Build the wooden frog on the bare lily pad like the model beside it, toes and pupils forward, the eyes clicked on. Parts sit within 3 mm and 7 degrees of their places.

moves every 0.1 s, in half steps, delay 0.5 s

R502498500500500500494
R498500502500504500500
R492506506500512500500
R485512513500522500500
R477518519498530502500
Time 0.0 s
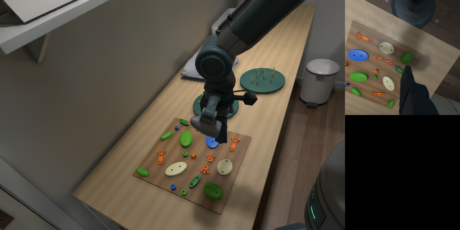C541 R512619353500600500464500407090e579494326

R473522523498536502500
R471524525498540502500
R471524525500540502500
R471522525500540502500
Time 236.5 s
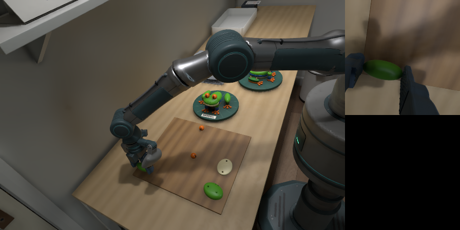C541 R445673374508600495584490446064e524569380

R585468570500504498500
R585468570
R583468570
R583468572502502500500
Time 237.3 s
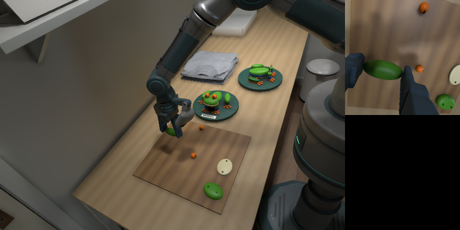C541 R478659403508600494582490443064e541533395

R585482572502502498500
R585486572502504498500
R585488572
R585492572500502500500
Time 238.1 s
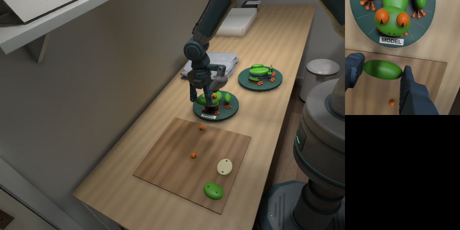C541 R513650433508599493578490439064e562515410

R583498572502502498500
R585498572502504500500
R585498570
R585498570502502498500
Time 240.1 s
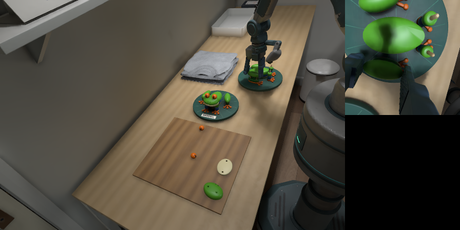C541 R583668492507599493573490432064e596523452

hold
R500498496
R498498494
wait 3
R502498498
R504502498
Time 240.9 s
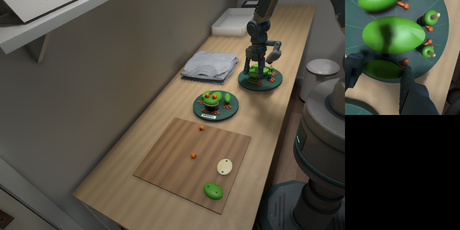C541 R583669492507599493573490432064e596523453

R504506496502498500500
R504508496
R502508496
R502508498
R502510498
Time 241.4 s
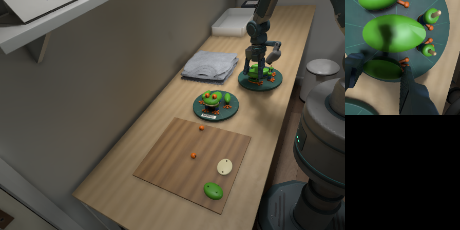C541 R582669492507599493573490432064e596523453

R502510498
R502508498
hold
hold
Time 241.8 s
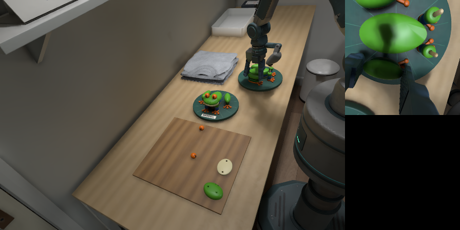C541 R583671492507600494573490433064e595524453

R500498498
hold
hold
R502498498
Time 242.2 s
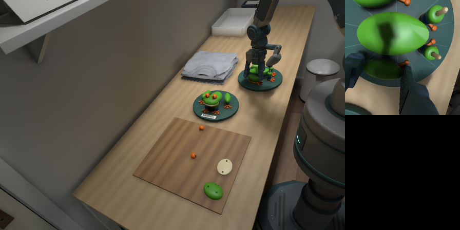C541 R583673492507600494573490433064e595525455

hold
hold
hold
hold
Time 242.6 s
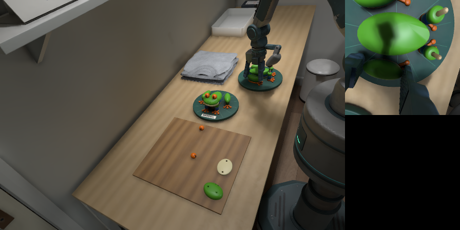C541 R583673492507600493573490433064e595525455

hold
R500498498500500500510
R500498498500500500505
hold
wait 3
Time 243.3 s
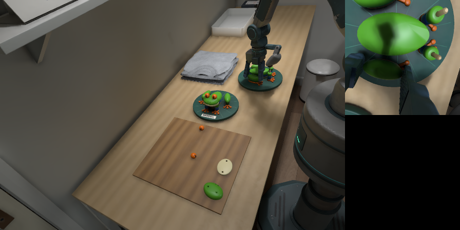C541 R583673492507600493573490433064e595525455

hold
hold
hold
R502496496
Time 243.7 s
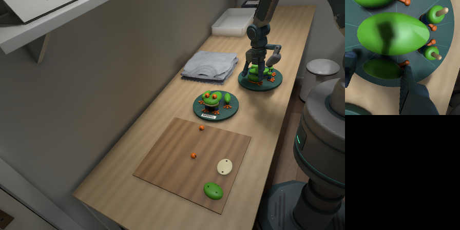C541 R583673492507599493573490433074e595526455

R504494494
R504476494
R500454494
R489428486500506500500
R475416471500512500500
R452426448500520500500
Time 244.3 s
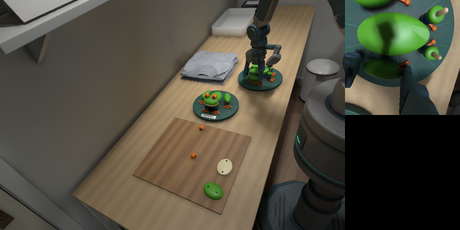C541 R583673492507599493573490433069e595525455

R435448427500526500500
R424466417498528498500
R424474415498528500500
R424482411498528500500
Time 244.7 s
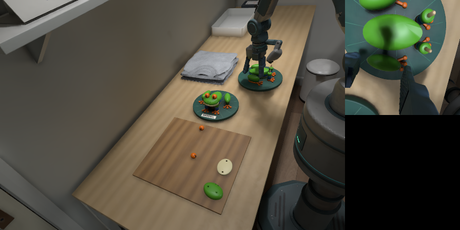C541 R582665491507600493572490432069e596520449

R426488407498528500500
R426492407498528500500
R429494405498528502500
R431496403498528502500
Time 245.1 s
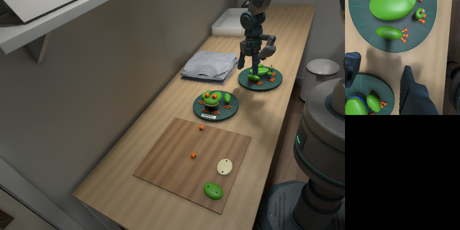C541 R570653478507600493560490421069e592511436

R433498401498528502500
R437498399498528502500
R439498397498530502500
R443498395498530500500
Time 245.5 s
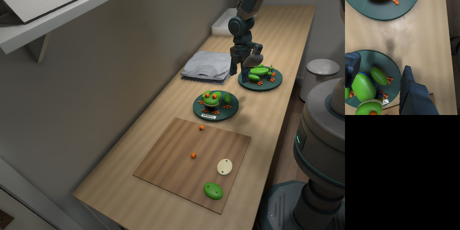C541 R554650459506599491543490410069e585507426

R447500394498528500500
R451504392498528502500
R455508392498528502500
R459516392496528502500
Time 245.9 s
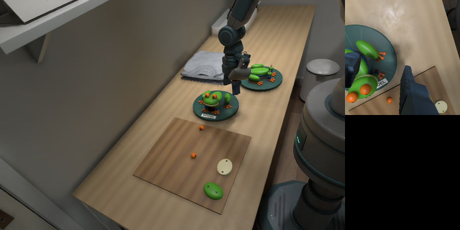C541 R540650439503599490524489403069e579506416

R463524392496528502500
R465530392498528502500
R467534391498528502500
R469538393498528502500
